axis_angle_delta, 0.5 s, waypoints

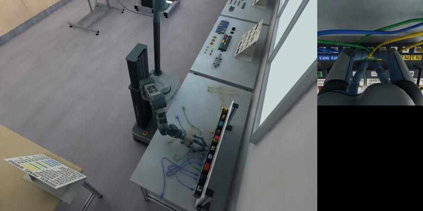R 554 -377 86, 97 -1 -26, 19 70 68, 25, tips 0 -22 158, 22 0 158, 0 22 158, -22 0 157. Base. Camera 505 -1027 1385, -25 54 -81, 91 41 -1

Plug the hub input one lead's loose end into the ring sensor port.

position: 0.6 0.0 0.2; gripper: 2.5; thumb: 0.0 0.0 0.0; index: -0.1 0.0 -0.1; middle: 0.0 0.0 0.0; ring: 0.0 0.0 0.0
base: 0.0 0.0 0.0
